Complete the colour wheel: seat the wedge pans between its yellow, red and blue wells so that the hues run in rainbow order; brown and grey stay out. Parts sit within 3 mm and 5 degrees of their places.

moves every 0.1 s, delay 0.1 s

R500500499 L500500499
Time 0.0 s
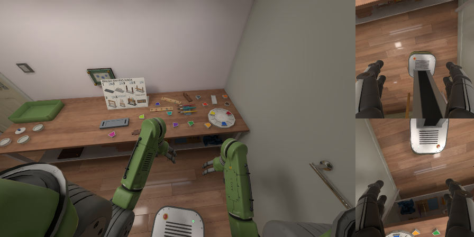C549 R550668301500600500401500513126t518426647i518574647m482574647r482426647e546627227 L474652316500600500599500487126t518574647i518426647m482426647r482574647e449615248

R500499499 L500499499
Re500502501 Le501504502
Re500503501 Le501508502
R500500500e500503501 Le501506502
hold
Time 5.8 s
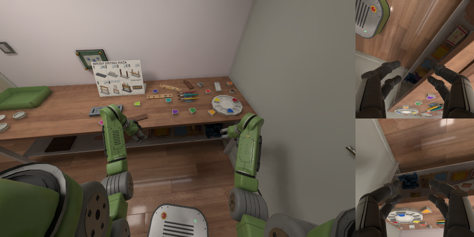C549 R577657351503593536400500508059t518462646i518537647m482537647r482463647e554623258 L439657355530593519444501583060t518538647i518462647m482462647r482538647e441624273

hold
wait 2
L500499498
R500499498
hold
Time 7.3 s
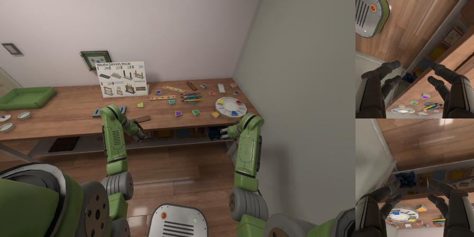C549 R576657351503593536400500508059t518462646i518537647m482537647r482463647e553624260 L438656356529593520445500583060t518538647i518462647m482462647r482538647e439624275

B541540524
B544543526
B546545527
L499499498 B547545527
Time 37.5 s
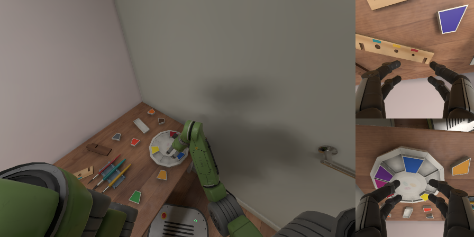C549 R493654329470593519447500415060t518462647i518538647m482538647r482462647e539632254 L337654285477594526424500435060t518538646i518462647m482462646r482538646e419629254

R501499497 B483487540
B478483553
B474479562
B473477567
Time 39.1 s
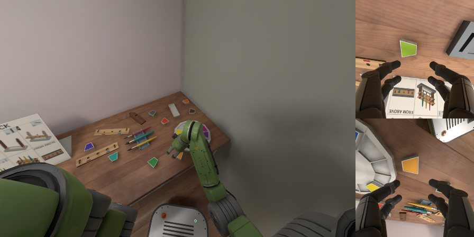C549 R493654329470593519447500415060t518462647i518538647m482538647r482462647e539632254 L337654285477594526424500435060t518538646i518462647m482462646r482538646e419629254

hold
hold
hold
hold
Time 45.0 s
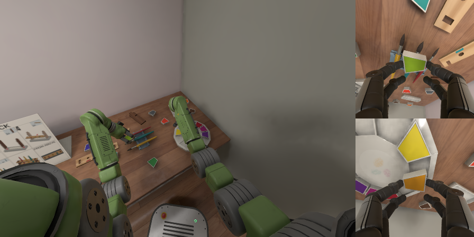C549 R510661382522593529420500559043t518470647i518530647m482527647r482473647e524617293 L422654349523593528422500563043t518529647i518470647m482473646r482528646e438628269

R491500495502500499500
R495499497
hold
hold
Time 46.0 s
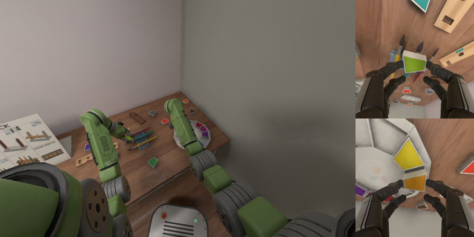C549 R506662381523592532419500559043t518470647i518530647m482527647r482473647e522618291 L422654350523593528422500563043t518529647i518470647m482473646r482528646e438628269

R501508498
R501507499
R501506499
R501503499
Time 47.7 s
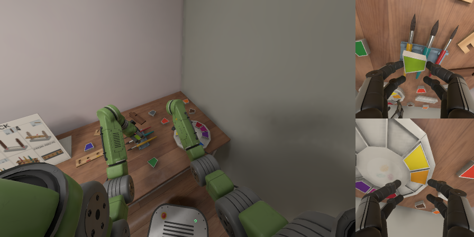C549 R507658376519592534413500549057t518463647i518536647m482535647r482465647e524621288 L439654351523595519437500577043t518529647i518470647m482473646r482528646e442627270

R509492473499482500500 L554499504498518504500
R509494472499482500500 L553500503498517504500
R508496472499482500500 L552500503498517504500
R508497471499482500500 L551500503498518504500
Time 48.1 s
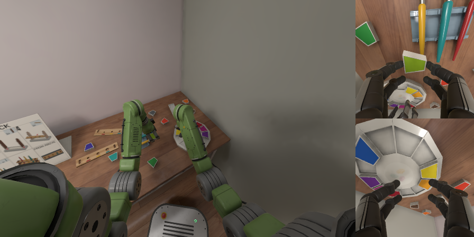C549 R510655366510592537404500527060t518462647i518538647m482537647r482463647e530628277 L460654352521597511457499590043t518529647i518470647m482473646r482528646e448624275

R509497471499482500500 L546500503499517504500
R509498471498482500500 L540499502500516504500
R508499472498482500500 L529499501500514503500
R507499473499482499500 L518499500500513502500
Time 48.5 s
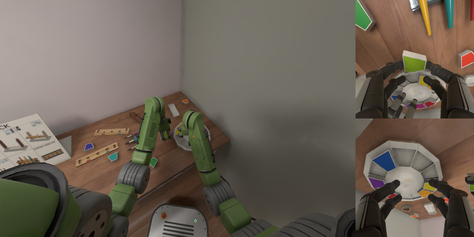C549 R513654352498593537400500496060t518462647i518538647m482538647r482463647e535633266 L482655354515599503485499599043t518529647i518470647m482473646r482528646e456620281

R507500474499482499500 L508500500500523501500
R506500477499483500500 L502499500500536500500
R504500483499486500500 L499499500500542499500
R503500488499490500500 L499499500500542499500
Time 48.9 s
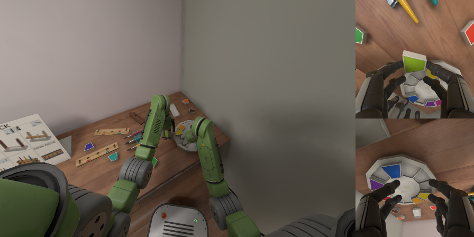C549 R516654342489593535405500470060t518462647i518538647m482538647r482463647e540635257 L485655354513599496527500596043t518529647i518470647m482472646r482528646e458616284

R501500493 L500499500501543500500
R501499498500499500500 L501499499501540500500
L506499498499527499500
L512499497497513497500
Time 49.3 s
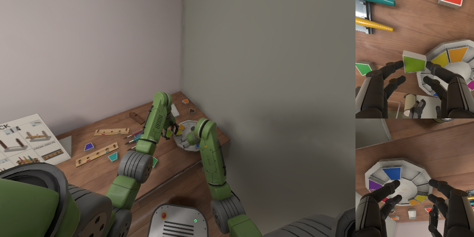C549 R516654340487593533407500464060t518462647i518538647m482538647r482463647e541635255 L485655354510599490574499568043t518529647i518470647m482472646r482528646e459609287

R500500499 L519498497494508495500
L524499496492509494500
L527502498491510494500
L526505500491510495500
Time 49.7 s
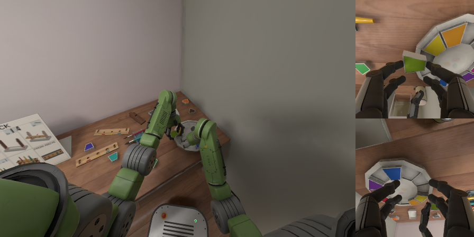C549 R516654340487593533407500464060t518462647i518538647m482538647r482463647e541635255 L494655353514596477586500552043t518529647i518470647m482472646r482528646e462605292

L520508500492509495500
L514511499494507496500
L507512499497503498500
L502509499499501499500
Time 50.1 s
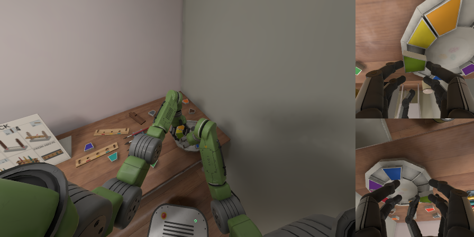C549 R516654339487593533407500464060t518462647i518538647m482538647r482463647e541635255 L502659352516592464591500541043t518529647i518470647m482472646r482528646e467602301

L500504499
L499501499
L499500499
hold
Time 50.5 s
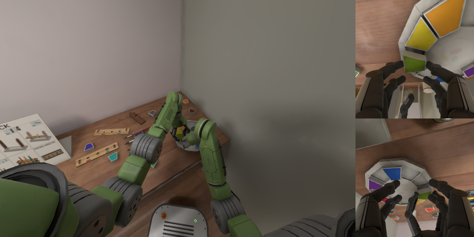C549 R516654339487593533407500464060t518462647i518538647m482538647r482463647e541635255 L503661352516592464592499540043t518529647i518470647m482472646r482528646e467603302

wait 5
R499500499 L499499499
hold
hold
hold
hold
L500499499500500501500
hold
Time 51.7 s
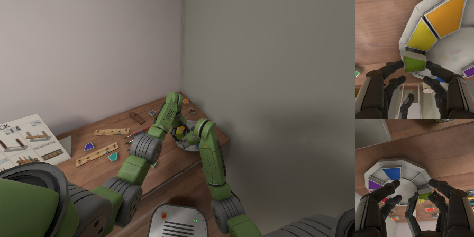C549 R516654339487593533407500464060t518462647i518538647m482538647r482463647e541636255 L502661352516592464592499540043t518529647i518470647m482472646r482528646e467603302

hold
hold
L500503500
L500507501
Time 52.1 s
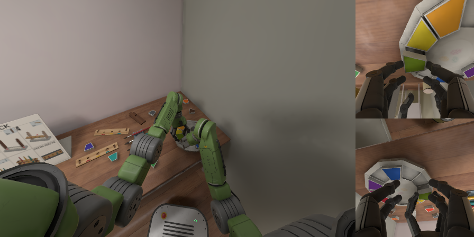C549 R516654339487593533407500464060t518462647i518538647m482538647r482463647e541636255 L502661352516592464592500540043t518529647i518470647m482472646r482528646e467603302

L500508501
L500508499
L500506499
R500499499 L500504499
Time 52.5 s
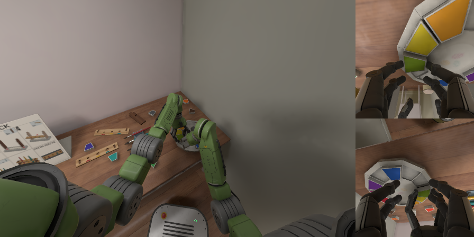C549 R516654339487593533407500464060t518462647i518538647m482538647r482463647e541636255 L502665353516592464592500540043t518529647i518470647m482472646r482528646e468605302

hold
hold
hold
Lt500499500i500501500
L500499498500500499500t500501500i500501500
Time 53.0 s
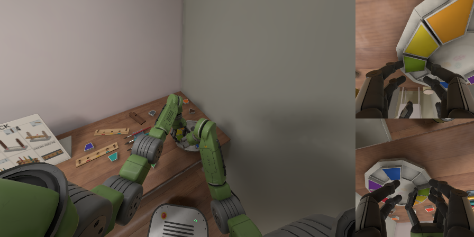C549 R516654340487593533407500464060t518462647i518538647m482538647r482463647e541636255 L503666353516592464592500540043t518529647i518470647m482472646r482528646e468605303

Li500499500m500499500r500501500
L499498499t500502500i500498500m500498500r500502500
L498491499t500502500i500497500m500497500r500503500
R498499499 L495483499500498500500t500503500i500496500m500496500r500504500
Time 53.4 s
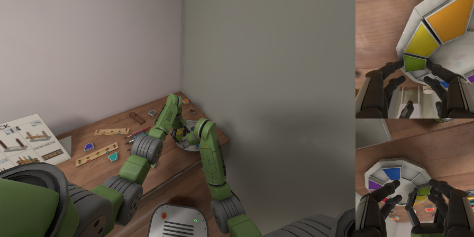C549 R516654340487593533407500464060t518462647i518538647m482538647r482463647e541635255 L502665353516592464592500540046t518531647i518469647m482471646r482529646e467606302

R491499496500498499500 L481478497500494500500t500507500i500493500m500491500r500509500
R482499493500495499500 L465477495500490500500
R468499488500492500500 L455482495500487500500
R457499484500489500500 L450488495500485501500i500498499
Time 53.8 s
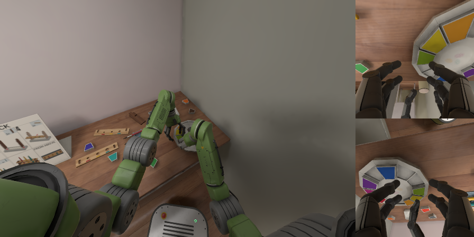C549 R510654338486594533409501459060t518462647i518538647m482538647r482462647e540635255 L492656352521592467586499550059t518538647i518463647m482464646r482536646e462602299

R453499482500488500500 L448494495500484501500
R453500482500489501500 L449497494500483500500
R452502482500489501500 L450498494499483501500
R452504482500488501500 L449499495499484501500
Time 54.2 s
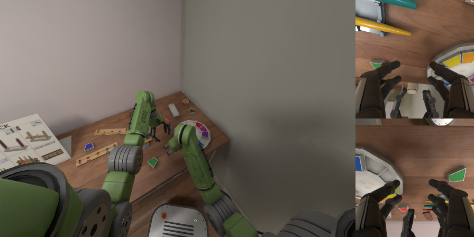C549 R489654330481594530417501444060t518462647i518538647m482538647r482462647e536635255 L470654351528592473571499571061t518538647i518462646m482462646r482538646e451603291

R454507482500488501500 L449500495500484501500
R455511483500489501500 L450499495500484501500
R459513484500489501500 L450499495500484501500
R465514486500489501500 L450499496500484501500
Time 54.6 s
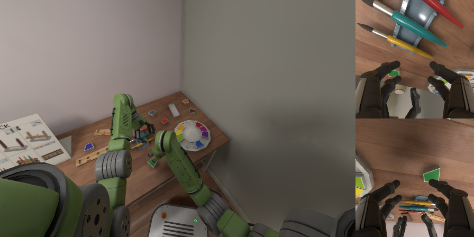C549 R469658323476594526428501431060t518462647i518538647m482538647r482462647e529635255 L447654349534592481551499586061t518538647i518462646m482462646r482538646e442604286

R476511490500491501500 L450500496500484501500
R486507493500494501500 L450499495500484501500
R494503496500496501500 L450499495500484501500e480498499
L450499495500484501500e479494500
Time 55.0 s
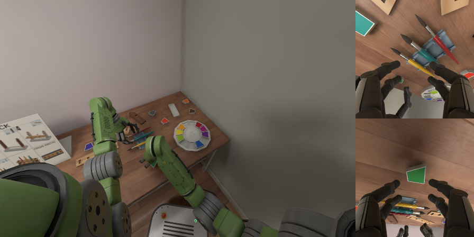C549 R459663319473593523437500423060t518462647i518538647m482538647r482462647e526636255 L425654348537592490528499596061t518538647i518462646m482462646r482538646e434604284

R502499500500500500500 L449499495500484502500e478496501
L449500495500484502500e477498502
L450500496500484501500
L449499496500484501500
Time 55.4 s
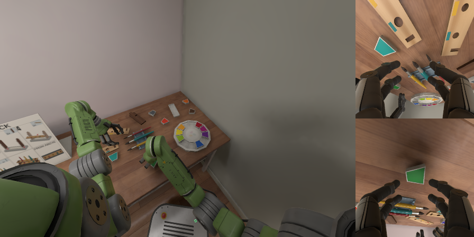C549 R459663319472594522437500422060t518462647i518538647m482538647r482462647e526636255 L402654347538593499503500600061t518538647i518462646m482462646r482538646e424603284

L449501495500484501500
L450503495500484501500
L450507495500483502500
L451510496501483502500
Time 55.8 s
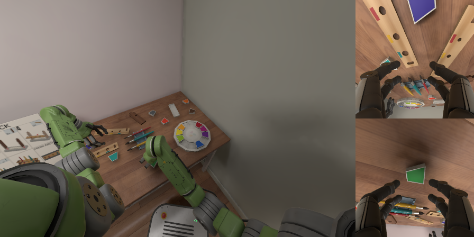C549 R459663319472593522437500422060t518462647i518538647m482538647r482462647e526636255 L379655346537593507479501598061t518538647i518462646m482462646r482538646e412603286

L456513497501484501500
L462514497500484502500
L474511498500487502500
L485506499501491501500
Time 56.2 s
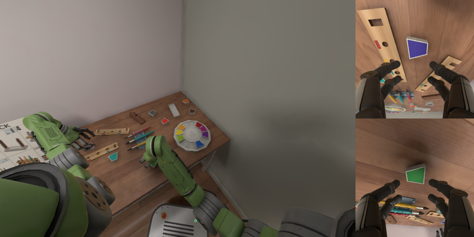C549 R459663319472594522437500422060t518462647i518538647m482538647r482462647e526636255 L360662345533593516456501590061t518538647i518462646m482462646r482538646e401604286

L494502499501495501500
hold
hold
hold
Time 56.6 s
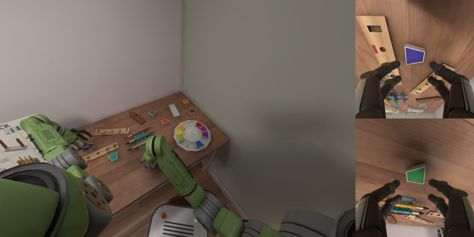C549 R459663319472594522437500422060t518462647i518538647m482538647r482462647e526636255 L357663345531593518450500587061t518538647i518462646m482462646r482538646e399606286

hold
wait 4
L502499499
hold
hold
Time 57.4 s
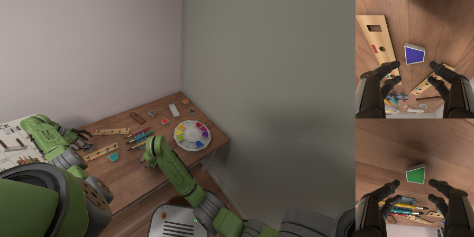C549 R459663319473594522437500422060t518462647i518538647m482538647r482462647e526636255 L358663345531593518450499587061t518538647i518462646m482462646r482538646e399606286

hold
R500507499 L501506498
R498515498 L500514497499499500500
R498516498501500501500 L500515498
R500513499 L500512499
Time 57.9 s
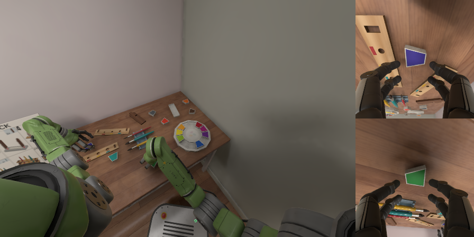C549 R459666319473594522437500422060t518462647i518538647m482538647r482462647e527637255 L357666345531593518450500587061t518538647i518462646m482462646r482538646e399607286

R501508499 L501507499
hold
hold
hold
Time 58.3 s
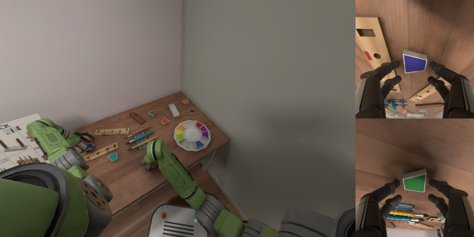C549 R458670319472593523437500422060t518462647i518538647m482538647r482462647e528638254 L357670345531593518450500586061t518538647i518462646m482462646r482538646e399608286

Rt500503500i500497500m500497500r500503500 Lt500497499i500503500m500503500r500497500
Rt500506500i500495500m500495500r500505500 Lt500494499i500508500m500505500r500495500
Li500505500
Rt500506500i500495500m500495500r500505500 Lt500495500i500505500m500505500r500495500
Rt500505500i500494500m500495500r500505500 Lt500496500i500505500m500505500r500495500
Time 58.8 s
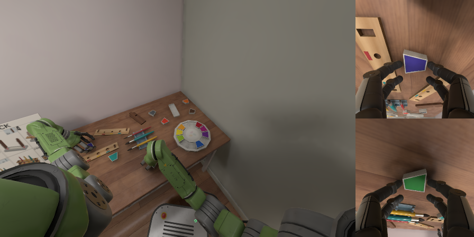C549 R458670319472593523437500422050t518467647i518534647m482534647r482467647e528638254 L357670345531593518450500586050t518533646i518467646m482466646r482534646e399608286

Rt500503499i500497499m500497499r500503499 Lt500496500m500505500r500495500
Rt500507498i500491498m500491498r500509498 Li500505500m500505500r500495500
R501498499t500511497i500485496m500486497r500514497 L501497498t500493499i500510498m500510498r500490498
R501491499t500512497i500483495m500484496r500516496 L501490498t500489498i500516496m500515496r500485496
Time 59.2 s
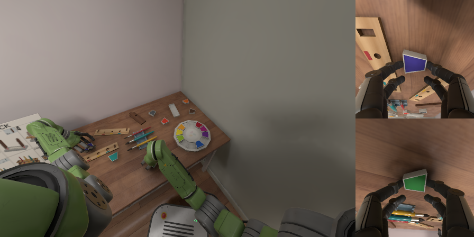C549 R458670319472593523437500422042t518471646i518530646m482527646r482473645e528638254 L357670345531593518450500586044t518530646i518470647m482472646r482528646e399608286

R502481500t500510498i500485496m500491498r500509498 L502481499t500489497
R506470503t500507498i500489497m500500501r500500501 L508470501t500490498i500514497m500507499r500493499
R514465507t500505499i500493499m500507502r500493502 L516464503500499500500t500492498i500511498m500499501r500502501
R527472515499499500500t500504499i500495499m500508502r500491502 L531472506500496500500t500494499i500508498m500494502r500506502
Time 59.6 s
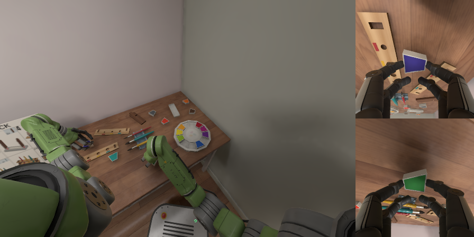C549 R460662320472593523437500422041t518472646i518529646m482516643r482484643e527636255 L359662345531593518449500586041t518528646i518471646m482485643r482515643e401606285

R538484523t500503500i500496500m500508502r500492502 L544484509500493500500t500496499i500507499m500493502r500507502
R543493526500499500500t500502499i500497499m500506501r500494501 L550492511500491500500t500497500i500505499m500493502r500506502
R543496527t500502500i500497500m500505501r500496501 L552496512500490499500m500495501r500505501
R543498526500499499500t500501500i500498500r500497501 L551498512500490499500t500497500i500504500m500496501r500504501
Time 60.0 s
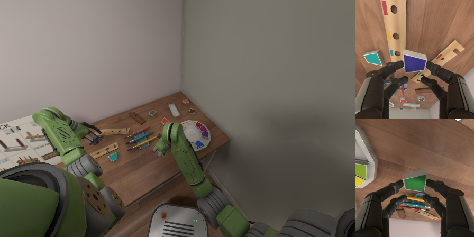C549 R476654330471593522439499421043t518471647i518530647m482526646r482474646e530634259 L378654349527594522440499580042t518529647i518471647m482478646r482522646e412611283

R542500526500499499500t500502499i500497499m500501500r500499500 L549499511500490499500i500503499
R542502526501499500500t500503499i500495499m500499500r500501500 L550499511500490499500t500497499m500498500r500502500
R542504526501499500500t500504499 L549500511500491499500t500498499i500503499m500498500r500502500
R539508523500499499500t500506499i500492499m500495499r500505499 L545499510500491499500
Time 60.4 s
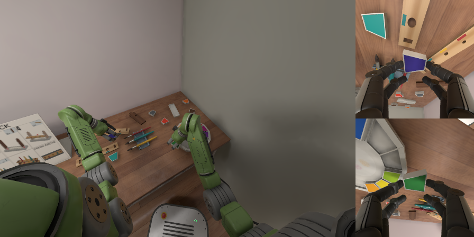C549 R495655342470593521440499420043t518471646i518530646m482527646r482473646e536633264 L400654355524594526428499569043t518529647i518470647m482475646r482526646e425619279

R532512518500499499500t500507499i500490498m500494499r500506499 L540499509500491499500i500503500
R519513511t500506499i500491498m500496499r500504499 L528499506500492500500
R507512503t500505499i500493499m500499500r500499500 L517499503500495500500t500496499i500506499m500502500r500498500
R501506500501500500500t500504499i500495499m500503500 L508499500i500507499m500503500r500497500
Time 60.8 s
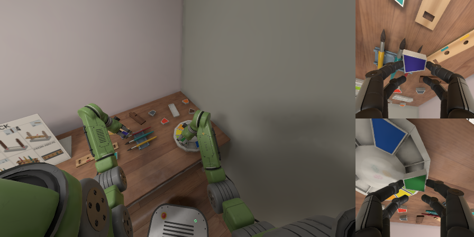C549 R506660349471593521441499419042t518472647i518529647m482522645r482478645e539633267 L414654358520594528420499560043t518529647i518470647m482473646r482527646e433624277

Rt500503500i500496500m500504501r500496501 L502499499501499499500
R500499499t500502500m500504501 L500499499i500505499m500501500r500499500
Ri500497500m500503501r500497501 Lt500497500i500504499m500499500r500501500
Ri500497499 Lm500498500r500502500
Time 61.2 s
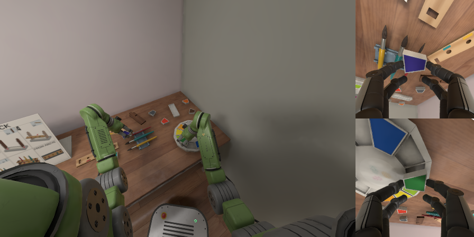C549 R506661350471593521441500419043t518471647i518530647m482526646r482475646e540633267 L415654359521593530419500558042t518529646i518471647m482476646r482524646e434625277

Rm500502500r500498500 Lt500498500i500503499
Lm500498500r500502500
Rt500502499
Rr500499500
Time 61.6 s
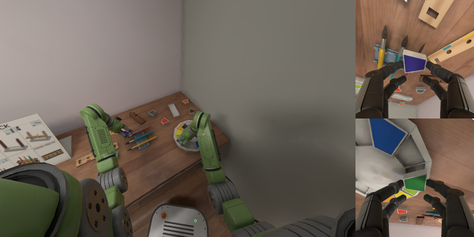C549 R506661350471593521441500419043t518471647i518530647m482528646r482473646e540633267 L415654359521593529419500558043t518529647i518470647m482474646r482526646e434625276

Li500503500
R501500499t500503500i500495499m500498500r500502500
R502503498501500502500t500505499i500492498m500495499r500505499
R503507496503500504500t500506499i500491498m500494499r500506499
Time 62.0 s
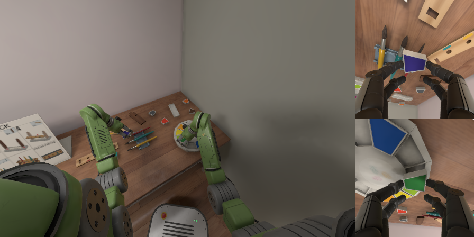C549 R506662350470593521441500419043t518471647i518530647m482527646r482473646e540633267 L415654359521593529419500558043t518529647i518470647m482473646r482527646e434625276

R503509496i500492499m500496499r500503499
R502508498t500504499i500494499m500501500r500499500
R501506499i500495499
R501504499t500503500i500496500m500503501r500497501
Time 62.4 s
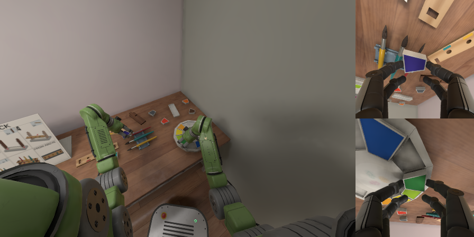C549 R506665349467592524441500419042t518471647i518530647m482523645r482476645e541636264 L415654359521593529419500558043t518529647i518470647m482473646r482527646e434625277

R501502499t500502500i500496500m500503501r500497501
R501501499i500497500
Rm500502500
Rr500499500
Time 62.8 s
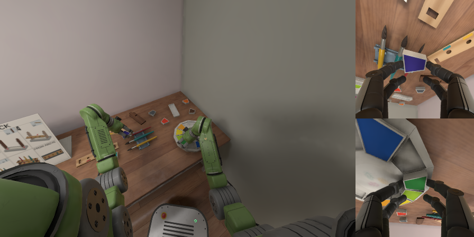C549 R506666349468592524441500419043t518471647i518530647m482527646r482473646e541636263 L415654359521593529419500558043t518529647i518470647m482473646r482527646e434625277

Rr500499500
Rm500501500
R501499499r500499500
R501496499
R501493499i500497499
R501489499501500502500t500501499
R502488498503500503500
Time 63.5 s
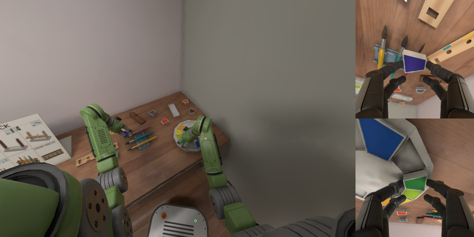C549 R506665349467592523441500419043t518471647i518531647m482528646r482472646e541636264 L415654359521593529419500558043t518529647i518470647m482473646r482527646e434625276

R502491498503501504500
R501495498503501504500t500504500i500495499m500498500r500502500
R501497499502500503500t500507499i500490498m500493499r500507499
Rt500508498i500489497m500492498r500508498
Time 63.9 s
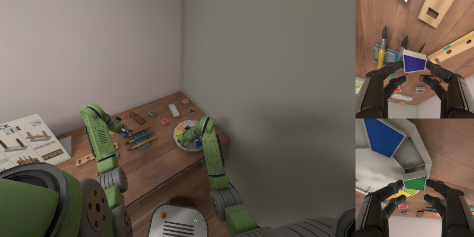C549 R507661349463589528440500420043t518471647i518530647m482528646r482472646e542637262 L415654359521593529419500558043t518529647i518470647m482473646r482527646e434625277

Rt500507499i500491498m500495499r500505499
Rt500505499i500493499m500501500r500500499
R500500499t500504499i500495499m500504501r500496501
R500503499t500503499i500496499m500504501
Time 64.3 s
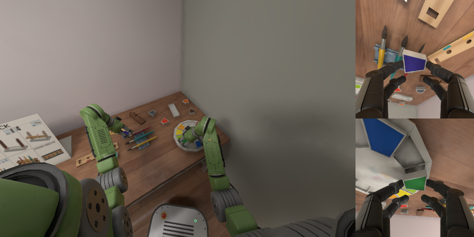C549 R507661349462588528441500420042t518472647i518530647m482522645r482478645e542637261 L415654359521593529419500558043t518529647i518470647m482473646r482527646e434625276

R500507500500501500500m500504501r500496501
R500509500t500502500i500496500
R500508499
R501506498i500497500r500498501
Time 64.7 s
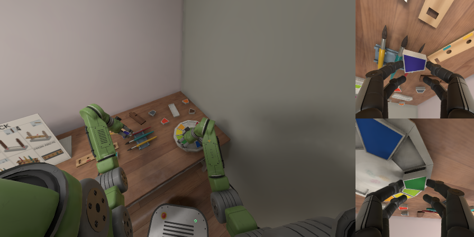C549 R506664349462588528440500420043t518471647i518530647m482526646r482474646e542637261 L415654359521593529419500558043t518529647i518470647m482473646r482527646e434625277

R501504499m500501500
hold
Rm500501500
hold
